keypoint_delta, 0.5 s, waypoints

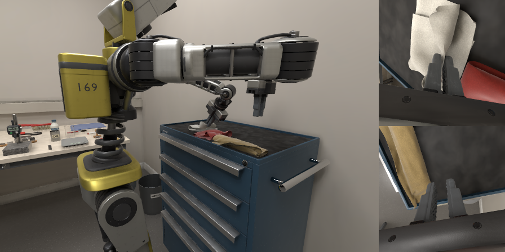R 261 87 677, -3 100 5, 82 0 58, 16. L 102 178 939, -37 80 48, 49 60 -63, 5. Base. Camera 614, 0 20 98, 100 0 0

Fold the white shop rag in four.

R500499501 L502508498498497503502503497 B500500500
